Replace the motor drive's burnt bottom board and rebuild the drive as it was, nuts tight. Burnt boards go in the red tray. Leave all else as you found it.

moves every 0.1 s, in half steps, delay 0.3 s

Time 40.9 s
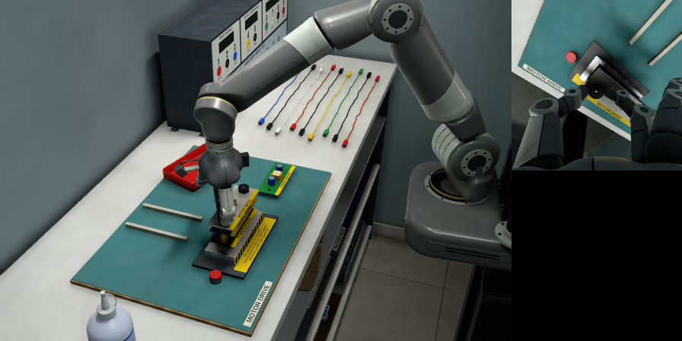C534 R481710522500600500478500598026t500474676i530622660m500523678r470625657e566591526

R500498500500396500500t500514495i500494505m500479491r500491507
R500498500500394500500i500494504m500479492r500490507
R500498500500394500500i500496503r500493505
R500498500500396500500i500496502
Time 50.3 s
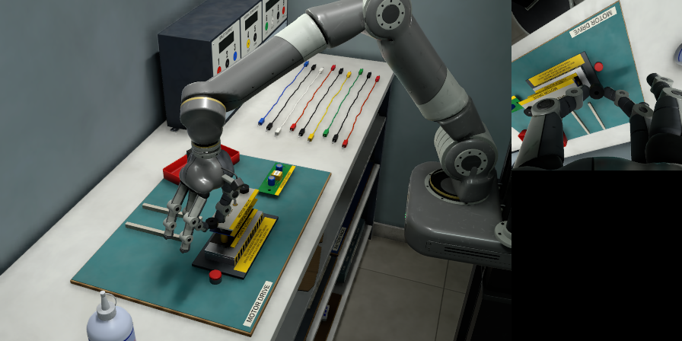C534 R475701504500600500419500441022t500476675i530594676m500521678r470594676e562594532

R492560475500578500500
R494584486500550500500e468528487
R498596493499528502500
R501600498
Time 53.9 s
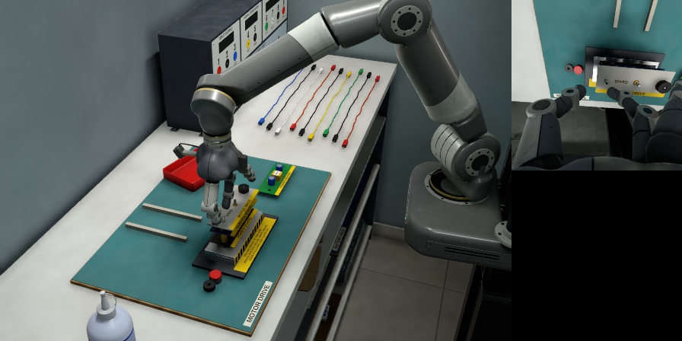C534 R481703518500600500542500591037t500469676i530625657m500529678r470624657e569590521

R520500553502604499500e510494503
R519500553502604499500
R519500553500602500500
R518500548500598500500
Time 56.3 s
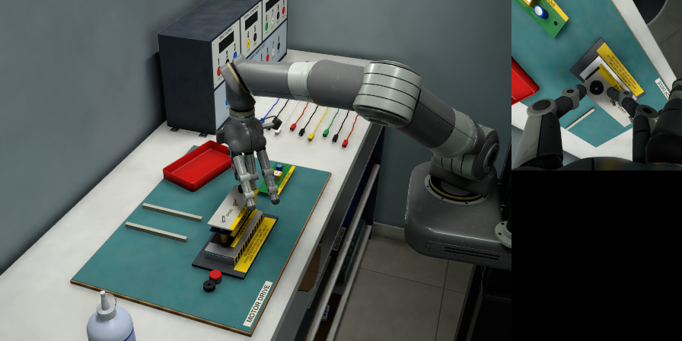C534 R493708552500600500538500408034t500470676i530625657m500527678r470624657e559614482

Rt500505500m500499500
Rt500507498i500497503m500488496r500498502
Rt500514494i500493506m500477490r500494505
Rt500519492i500493506m500469486r500493506
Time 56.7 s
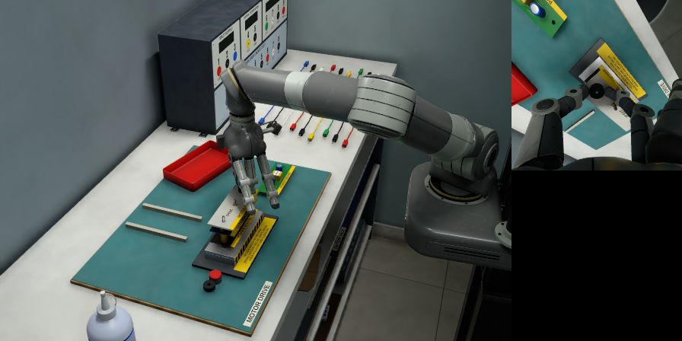C534 R493710552500600500538500408025t500475676i530625657m500523679r470624657e556620480

R500500500500496500500i500492506r500492506
R500498500500478500500t500520492i500492506m500469486r500492506e498510493
R500498500500458500500i500492506r500492506
R500498500500444500500i500492505m500469486r500492505
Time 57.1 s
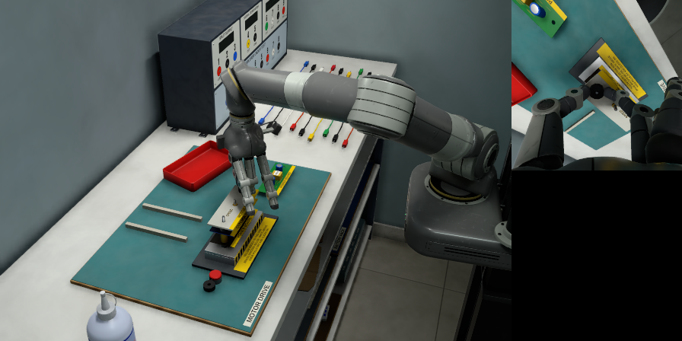C534 R493710552500600500539500408022t500477675i530619662m500522677r470619662e556620480

R500498500500442500500i500492505r500492505
R500498500500462500500i500492505r500492505
Ri500492505r500492505
Rt500518493i500493504m500472488r500492504
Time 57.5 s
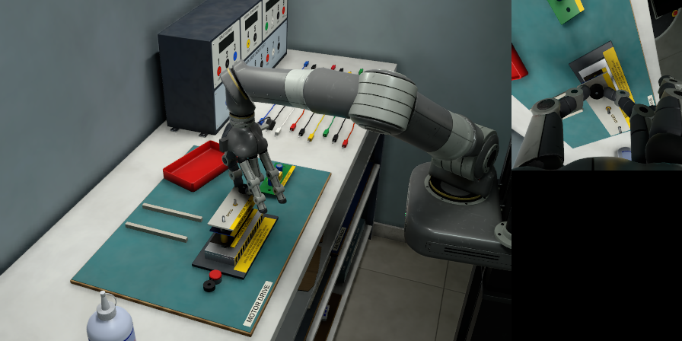C534 R493710552500600500571500430022t500477675i530607670m500521677r470608669e558616482

Rt500512496m500480493r500492504
Rt500509497i500497501m500486495r500493503
hold
Ri500498501
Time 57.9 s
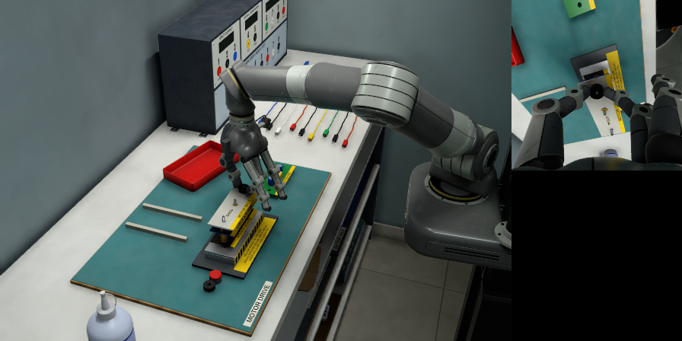C534 R493710552500600500575500434022t500477675i530600674m500522677r470599674e558615483

Ri500497501
R501498498
hold
Rt500511496m500484494
Rt500513495m500481493
R502498501500472500500t500515495m500478492
R502498501500426500500t500516494m500476491
R502498501500394500500t500517494m500475490
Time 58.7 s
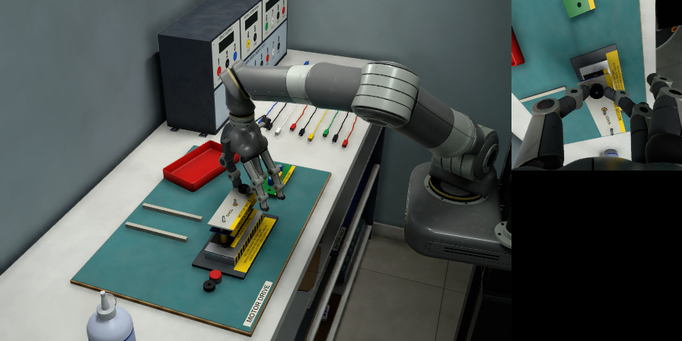C534 R493710552500600500575500433023t500476676i530595676m500522678r470594676e558615483

R502498501500384500500
R502498501500382500500m500476490
R502498501500382500500t500516494m500477491
R502498501500382500500
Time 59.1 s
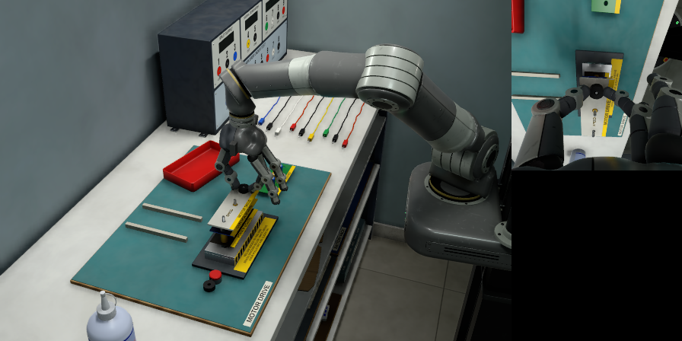C534 R493710552500600500597500476022t500476676i530595676m500521678r470594676e561608489

R504498501500384500500
R504498501500384500500
R504498501498382499500e512478545
R504498501498384499500
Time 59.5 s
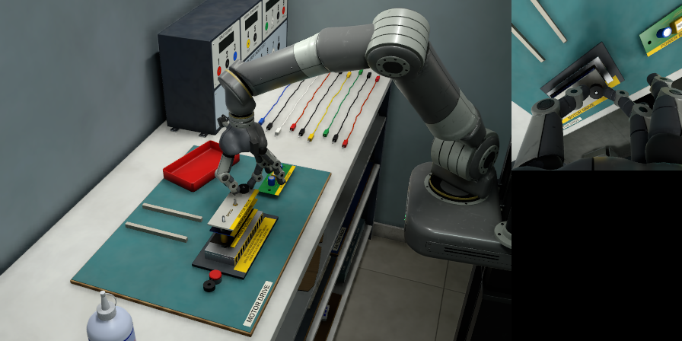C534 R492710552500600501572500570022t500476676i530595676m500521678r470594676e567596505

R504498501500388500500m500478491
R503498503500388500500
R503498503501388498500
R503498503500390500500
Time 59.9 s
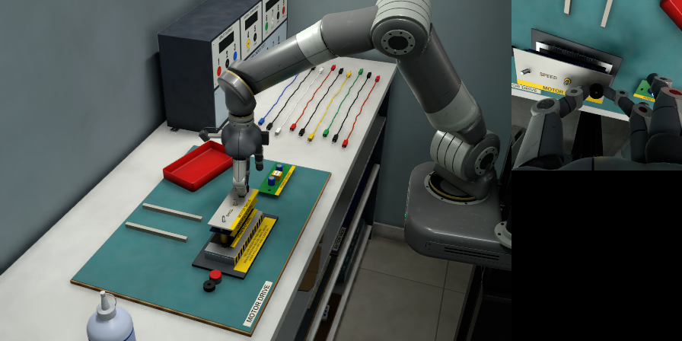C534 R492710552500600500502500600022t500476676i530595676m500521678r470594676e568592512

R503498503500392500500
R503498503500392500500
R501500504501394498500
R501498504501394498500
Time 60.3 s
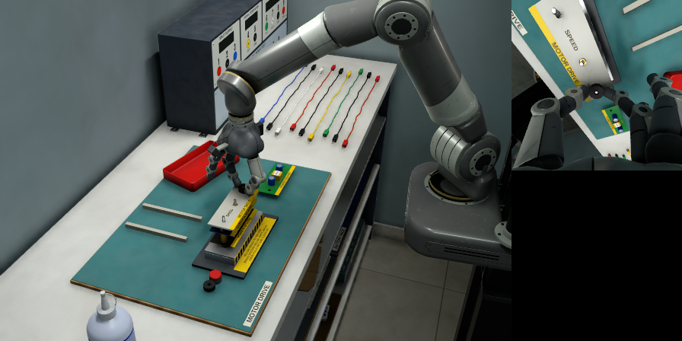C534 R492710552500600500419500559022t500476676i530595676m500521678r470594676e571589522

R501498504498394499500e505496520
R501498504498396499500
R501498502500426500500
R501498504500470500500
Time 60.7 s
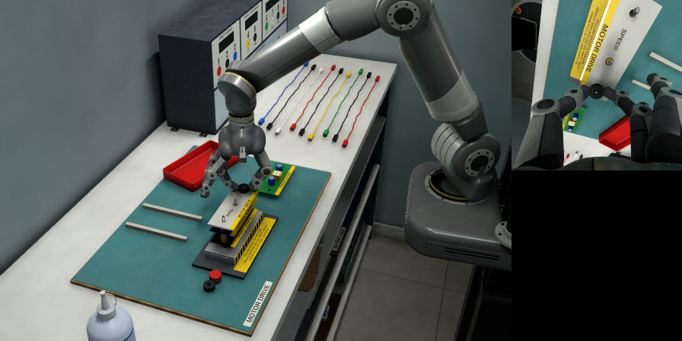C534 R492710551500600501400500492022t500476676i530595676m500521678r470594676e572588527

R499498504500494500500
hold
Rt500514495m500480492
Rt500506498m500491497
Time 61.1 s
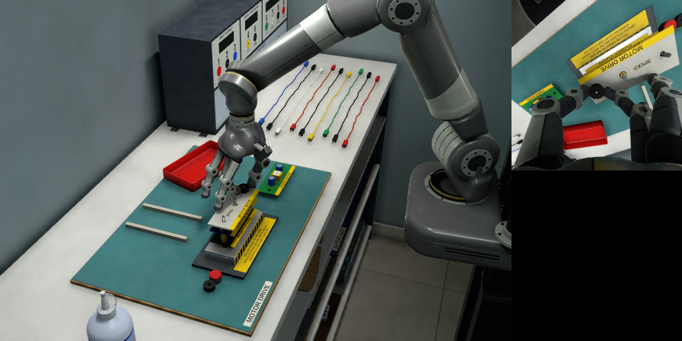C534 R493710552500600500419500442022t500476676i530595676m500521678r470594676e573587530

R499500504500502500500t500499500m500501500
R499498504500534500500t500498500m500501500
R499496504502576501500t500497500m500502500
R499496502502600501500t500496500m500503500
R502498499500604500500i500502499m500504500r500502499
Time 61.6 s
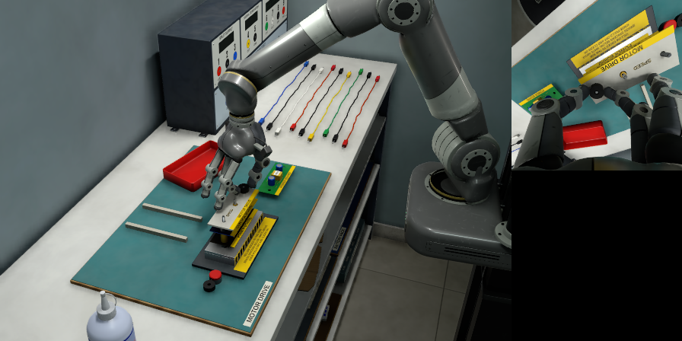C534 R492710552500600500413500451026t500474676i530595676m500524678r470594676e573588529

R502500501500604500500i500515492r500515492
R499500502500606500500i500520489r500517491
R500500500500606500500i500520488r500517490e490508468
R502502501500606500500i500515489r500515490
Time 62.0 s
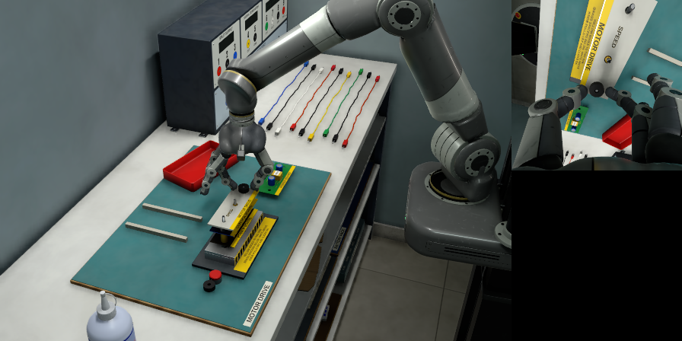C534 R493709552500600501404500527033t500471676i530598675m500527678r470598675e572588525

R500500500500610500500i500510492r500513490
R500500500500610500500i500507494r500510492
R500500500502610501500
R502500499502610501500i500502498e489516456
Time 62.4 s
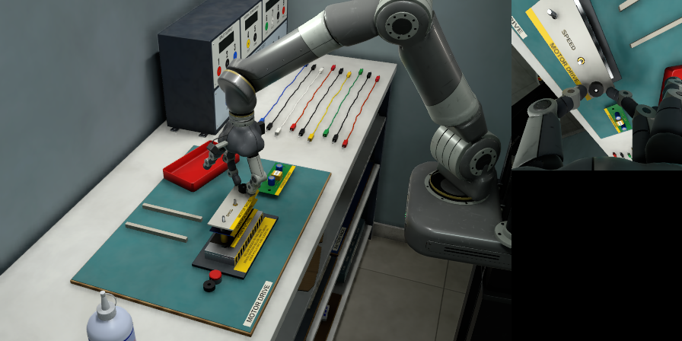C534 R493709552500600500446500584034t500470676i530619662m500527678r470617663e570589519

R502500499500614500500
R500500500500614500500
R499500502500614500500
R500500500502616501500
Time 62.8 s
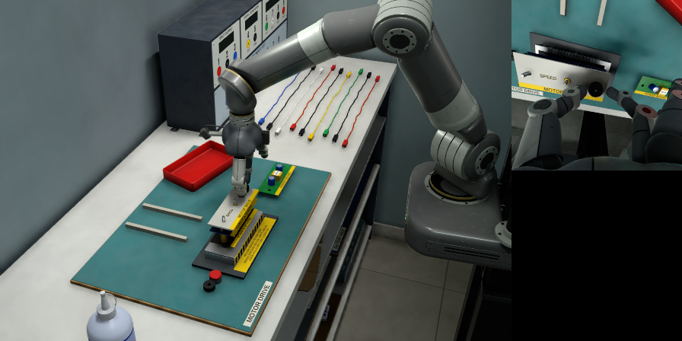C534 R493709552500600500540500592034t500470676i530624657m500527678r470624658e568593508

R501500498502616501500e480540438
R501502498500614500500
R500502500500614500500
R499502502500614500500
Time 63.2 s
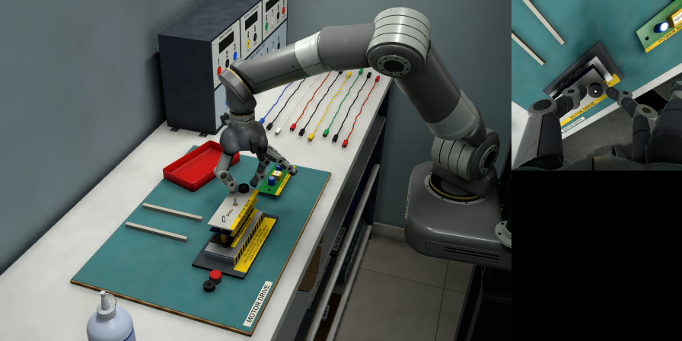C534 R493709552500600500593500536034t500470676i530625657m500527678r470624657e565598500

R500502500500614500500t500504500m500496500
R500504500500614500500t500505500m500495500
R500504500500610500500t500505500m500495500
R500502500500570500500t500505500m500495500e481554470
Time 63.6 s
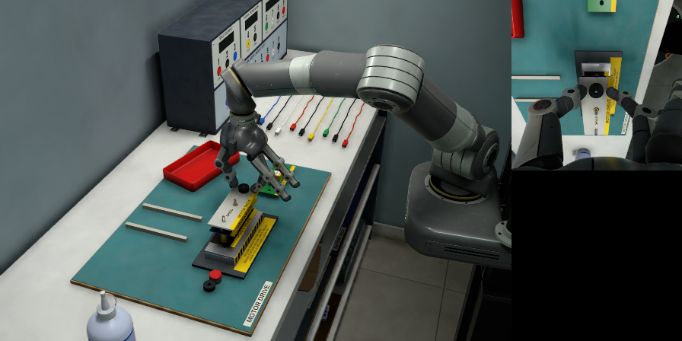C534 R493709552500600500586500450034t500470676i530625657m500527678r470624657e560609487

R500500500500518500500t500503499m500495498
R500500500501456498500t500508497i500494505m500487495r500495504
R502500501501408498500t500513495i500493506m500479491r500493506
R501500502500388500500t500515494i500493506m500478491r500492506
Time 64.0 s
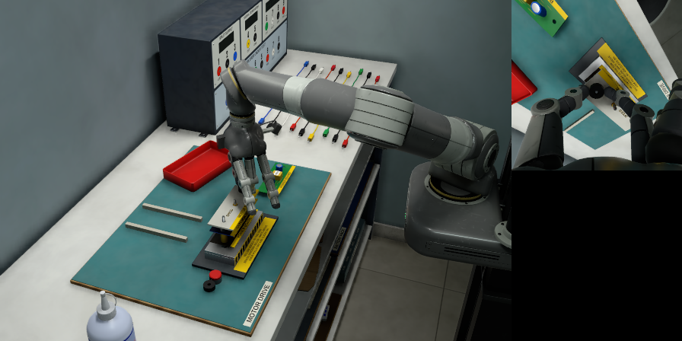C534 R493710552500600500539500408025t500475676i530625657m500523679r470624657e555623477

R501498502498384499500i500492506m500477491r500492506
R501498502498384499500t500515495i500492506r500492506
R501498502500384500500i500492506m500478492r500492505
R502498501500384500500i500492505r500492505
